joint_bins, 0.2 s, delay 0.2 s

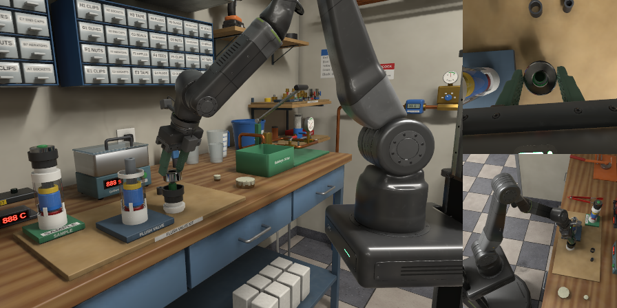R joints 1 32 101 -33 29 -116, 575 -121 129, 34 -27 -90, -62 -79 0, 48. Torso joints 499. Base. Camera 409 684 321, 1 -98 -19, -100 0 -3

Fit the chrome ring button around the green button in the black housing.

128 130 129 124 125 132 100 128 128 128 128
